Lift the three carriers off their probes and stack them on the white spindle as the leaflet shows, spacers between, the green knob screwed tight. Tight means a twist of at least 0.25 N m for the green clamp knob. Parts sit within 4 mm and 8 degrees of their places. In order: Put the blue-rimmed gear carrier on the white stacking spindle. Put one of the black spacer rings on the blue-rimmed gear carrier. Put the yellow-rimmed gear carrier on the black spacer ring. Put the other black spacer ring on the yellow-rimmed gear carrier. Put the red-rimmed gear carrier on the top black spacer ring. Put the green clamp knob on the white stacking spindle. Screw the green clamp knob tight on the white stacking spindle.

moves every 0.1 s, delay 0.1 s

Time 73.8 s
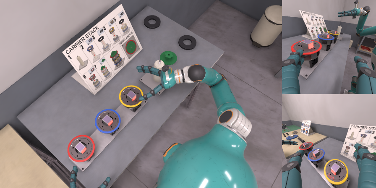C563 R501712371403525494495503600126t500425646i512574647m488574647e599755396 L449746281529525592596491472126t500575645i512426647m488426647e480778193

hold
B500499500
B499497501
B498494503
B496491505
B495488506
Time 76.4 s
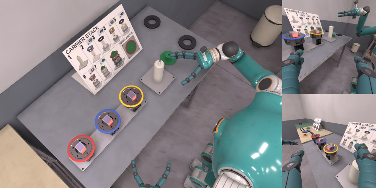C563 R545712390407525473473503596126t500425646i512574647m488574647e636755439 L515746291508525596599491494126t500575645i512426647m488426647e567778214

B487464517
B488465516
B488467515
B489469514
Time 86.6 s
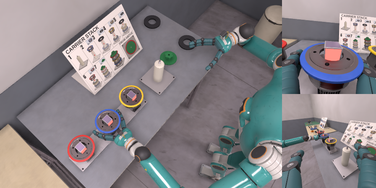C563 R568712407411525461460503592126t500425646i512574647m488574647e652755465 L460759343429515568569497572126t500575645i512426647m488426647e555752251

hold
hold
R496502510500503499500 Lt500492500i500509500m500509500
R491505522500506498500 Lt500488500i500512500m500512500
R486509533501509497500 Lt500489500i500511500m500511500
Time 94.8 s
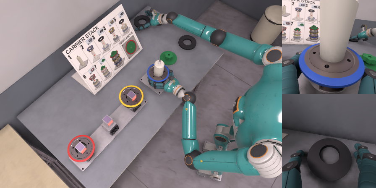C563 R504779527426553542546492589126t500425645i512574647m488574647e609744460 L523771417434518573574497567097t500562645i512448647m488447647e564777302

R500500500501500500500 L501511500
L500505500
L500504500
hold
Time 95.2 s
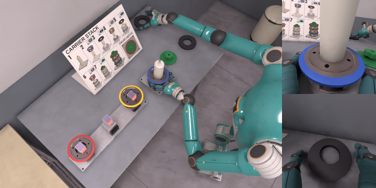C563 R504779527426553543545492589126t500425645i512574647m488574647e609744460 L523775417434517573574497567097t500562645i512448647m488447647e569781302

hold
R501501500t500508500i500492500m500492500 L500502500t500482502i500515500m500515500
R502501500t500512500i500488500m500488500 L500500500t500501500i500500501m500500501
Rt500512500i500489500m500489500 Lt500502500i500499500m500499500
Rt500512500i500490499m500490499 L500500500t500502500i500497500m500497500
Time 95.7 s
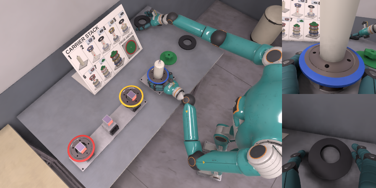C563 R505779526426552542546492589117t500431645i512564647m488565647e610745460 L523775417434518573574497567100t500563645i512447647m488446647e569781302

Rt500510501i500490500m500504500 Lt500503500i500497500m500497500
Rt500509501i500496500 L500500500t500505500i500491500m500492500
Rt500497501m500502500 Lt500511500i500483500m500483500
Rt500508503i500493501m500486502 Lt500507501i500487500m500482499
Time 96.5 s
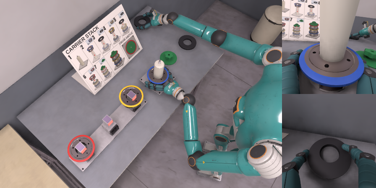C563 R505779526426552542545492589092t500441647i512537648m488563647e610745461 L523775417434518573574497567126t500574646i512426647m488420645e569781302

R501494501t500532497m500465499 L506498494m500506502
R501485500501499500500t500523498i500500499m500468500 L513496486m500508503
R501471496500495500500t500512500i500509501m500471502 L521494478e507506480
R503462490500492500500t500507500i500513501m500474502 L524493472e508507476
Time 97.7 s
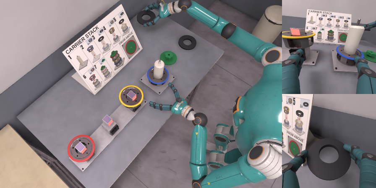C563 R511743499416553515512491599099t500438645i512546647m488561646e624742471 L526761379427517566566496575126t500575645i512426647m488425647e571782274

R509479452500487500500t500509501i500499500m500488501 L468482465500493501500e491484477
R510483452499488500500t500513501i500496500m500486501 L469484468500494500500e492484479
R510485452499488500500t500516502i500494500m500484502 L474487474501495500500e494487483
R509487452500487500500m500483502 L480491481501496501500e496490488
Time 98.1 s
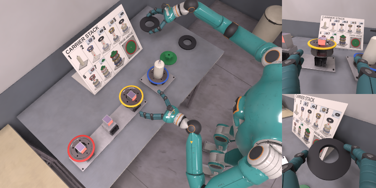C563 R515734475415553497491491599097t500439645i512544647m488561645e628743472 L511753363420516558558496581126t500575645i512426647m488425647e566774261

R509489451500487500500t500513502i500498500 L489495490
R510491450499488500500t500510501i500501500m500483502 L497498497500499500500
R510493450499488500500t500508501i500503500m500485502e498500499
R510494450500487500500t500507501i500504500
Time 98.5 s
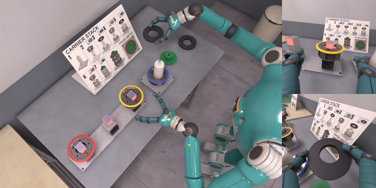C563 R519730455416552483475492597096t500439645i512542647m488562645e628744472 L508752360419516557557496582126t500575645i512426647m488425647e566772260

R510496450500487500500t500506501m500486502
R509498450500488499500t500506501i500503500m500487502
R509499450500488499500
R509500452500488500500t500509501i500499500m500486501
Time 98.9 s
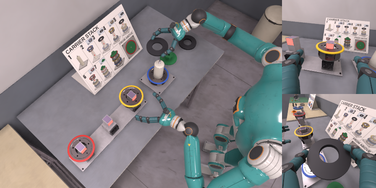C563 R524729430422553467456491589099t500438645i512546647m488561646e624744470 L508752361419515556557496582126t500575645i512426647m488425647e566772260

R508501461499490500500t500512501i500497500m500484501
R506501472499493500500t500514501i500495500m500483501
R503501485500496500500
Rt500512501i500498500
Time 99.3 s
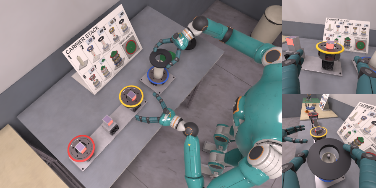C563 R526729417426553458447492584096t500439645i512543647m488562645e621746468 L508752361419515556557496582126t500575645i512426647m488425647e566772260

Rt500510501i500501500m500484502
Rt500508501i500503500m500485502
Rt500507501i500504500m500486502
Rt500506501m500487502
Rt500506501i500503500m500488502
hold
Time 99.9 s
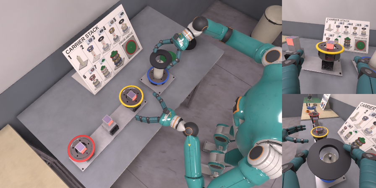C563 R526729417426553458446492584098t500438645i512545647m488561645e621746467 L508752361419515556557496582126t500575645i512426647m488425647e566772260

Rt500509501i500499500m500487501 L499501501
R499506501499500500500t500512501i500497500m500485501 L494504504
R498513501499500501500t500514501i500495500m500483501 L488507509
R498518501499500501500 L481509513
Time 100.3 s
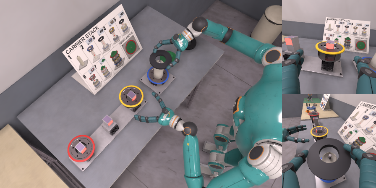C563 R526732417426552457446492584097t500439645i512544647m488562645e622748467 L505754363419515556557496582126t500575645i512426647m488425647e565773262

R498521501t500512501i500498500 L475510517e491499516
R499523500t500510501i500501500m500484502 L473509518e488497518
R500524500t500508501i500503500m500485502 L474507518e489497518
R500528500t500507501m500486502 L478505516e491497517
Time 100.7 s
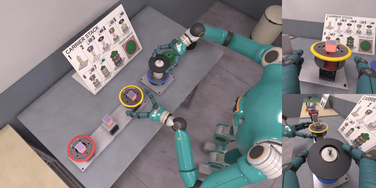C563 R525741417426552457446492584096t500439645i512542647m488562645e625753466 L495757369419515556557496582126t500575645i512426647m488425647e562773267

R500531500t500506501i500503500m500487502 L482504512e493496514
R500535500t500506501i500503500m500488502 L487503508
R500536500 L492501506
R500532500t500508501i500501500
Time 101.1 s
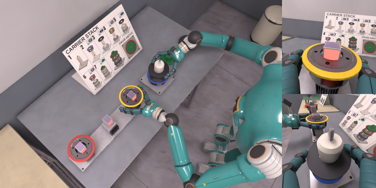C563 R525758417426552457446492584099t500438645i512546647m488561646e632762463 L488759375419515557557496582126t500575645i512426647m488425647e559771274

R500525500t500511501i500498500m500486501 L499500500
R500516500t500514501i500495500m500484501
R500510500t500515502i500494500m500482502
Ri500496500
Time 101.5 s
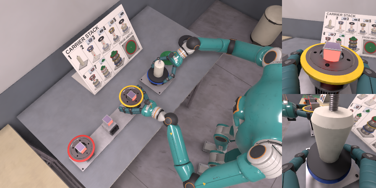C563 R525765417426551457446492584096t500439645i512543647m488562645e634765462 L487759375419515556557496582126t500575645i512426647m488425647e559771274

R500503500t500512502i500499500m500483502
Rt500509501i500502500m500484502
Rt500507501i500504500m500485502
Rt500505501i500503500m500489502 Lt500495500i500504500m500505500
R500501500t500502501i500499500m500496501 Lt500487500i500512500m500513500
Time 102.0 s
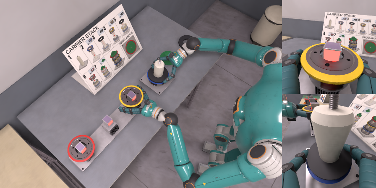C563 R525765417426551457446492584097t500439645i512543647m488562645e634765462 L488759375419515556557496582126t500575645i512426647m488426647e559771274

R500500500t500499500i500498500m500501500
Rt500498500i500499500m500502500 Lt500490500i500510499m500510499
R500499500t500497500i500503500m500503500 Lt500498500i500510499m500511499
Rt500496500i500505500m500504500 Lt500506501i500511500m500511500
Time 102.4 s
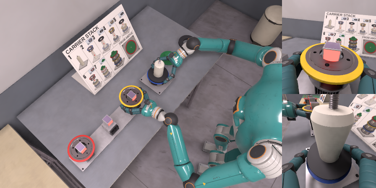C563 R525765417426552457446492584100t500437645i512543647m488564645e634765462 L488759375419515557557496582106t500563645i512440647m488440647e559771274

Rt500491500i500520500m500510501 Lt500506500i500512500m500512500
Rt500489500i500526501m500508501 Li500512500m500500501
R500500500m500506501 Lt500498500i500501500m500501500
Ri500514499m500501501 Lt500484502i500507500m500509500
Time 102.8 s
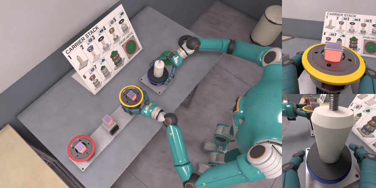C563 R525765417426552457446492584126t500425645i512568648m488574646e634765462 L487759374419515556556496582103t500569645i512450647m488447647e559771274

R501499501t500500501 Lt500471503i500517500m500520500
R506496503i500503499 Lt500463500i500526498m500527498
R514491507 Li500527498
R522486512 Lt500463499i500530497m500531497
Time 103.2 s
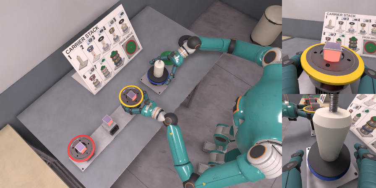C563 R528763419426552457446492584126t500425646i512574647m488575647e637764464 L487759375419515557557496582097t500563646i512449646m488447647e559771274

R527484516500501500500 Lt500464499
R528487521500503499500
R528491526500507498500 L501499500
R529497531500511497500 L501494500
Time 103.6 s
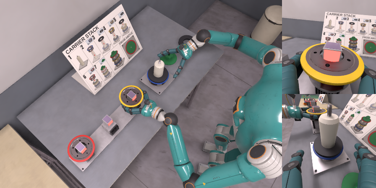C563 R539758427424552460450493586126t500425646i512574647m488574647e645761468 L487759375419515556557496582097t500563646i512449646m488448647e559771274

R529502534500514496500 L501487500
R529505535501515495500 L501474500
R530506535501516495500 L500461500e484482502
R531506536501516496500 L501457501e481477502
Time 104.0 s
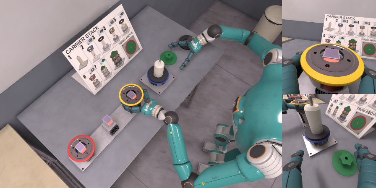C563 R552759442421557477469494595126t500425646i512574647m488574647e661758472 L487752375419516556557496582097t500563645i512449646m488448647e557769275

R531507535500516496500 L503454502500501500500e481477505
R531507534500516495500 L509455508500502500500e483479510
R532507533501516495500 L515461516500503500500e485482516
R532506533501516495500 L522471526500504500500e489488522
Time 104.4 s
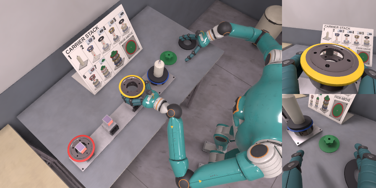C563 R568762460423563500496495600126t500425646i512574647m488574647e680756470 L491732378421516559559497581097t500563645i512449646m488448647e547758279

R533507532501517495500 L528481532500505500500e493493528
R533506532501516496500 L532488536500505500500e496497531
R532505529501515496500 L533492537500505500500e498499532
R526504523500512496500 L533495538501506500500e501500532
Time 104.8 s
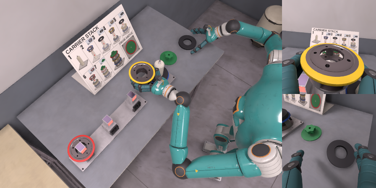C563 R582765474429568518519494598126t500425646i512574647m488574647e692756467 L504727394425516565565497576097t500563645i512449646m488448647e546756293

R519503516500509497500 L533497538501506500500e503501532
R510502509 L533499537500505500500e505500533
L531500535500505500500e506500531
R501500500501501500500 L525499528500504500500e505499525
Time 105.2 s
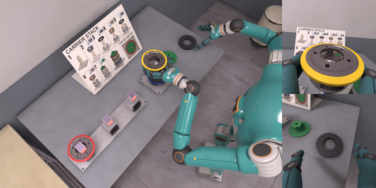C563 R588765479433570524527493596126t500425646i512574647m488574647e695756465 L517726409430515570570497571097t500563645i512449646m488448647e547757304

L519500520500503499500e504499518
R500499499500500500500 L510498510
L503498503500501500500
hold
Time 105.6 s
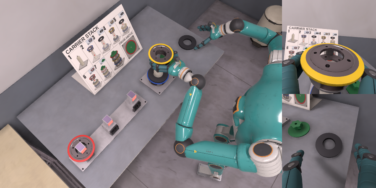C563 R588765479433570525528493596126t500425646i512574647m488574647e695756465 L523727416432516572572496569097t500563645i512449646m488448646e549757312

hold
L501498499
hold
hold
R495506501 L500504499500500499500
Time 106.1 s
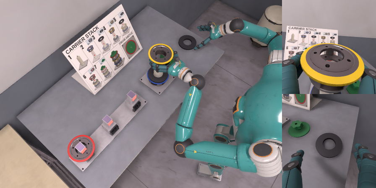C563 R588765479433570524528493596126t500425646i512574647m488574647e695756465 L523727416433516572573497568097t500563645i512449646m488448647e549757312

R488512504 L500511499
R483517506 L500517500
R480519507 L500520500500500499500e505510494
R481519507 L501521500e504510493
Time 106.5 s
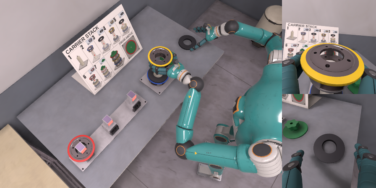C563 R581773482433570524528493596126t500425646i512574647m488574647e689758466 L523735416433516572573496568097t500563645i512449646m488448647e551761310

R484517505 L500521499e506511493
R489512503 L500525499e508513492
R494506502 L501529499e509514492
R498503501 L501532499e511516492
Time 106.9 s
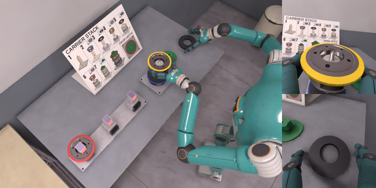C563 R575778483433570524527493596126t500425646i512574647m488574647e685761466 L523747416433517572573496568097t500563645i512449646m488448646e555767306

L501531500e511515492
R500500500 L501526500e509511494
L501520500e507508496
L500512500
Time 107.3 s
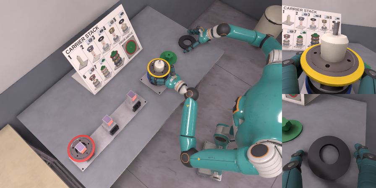C563 R575779484433570524527493596126t500425646i512574647m488574647e685761466 L523759416433516572573496568097t500563645i512449646m488448646e559772303

L500507499
hold
hold
R501500500t500504500i500496500m500495500 Lt500474502i500523499m500523499
Rt500512500i500488500m500488500 L500500500t500491501i500508500m500508500
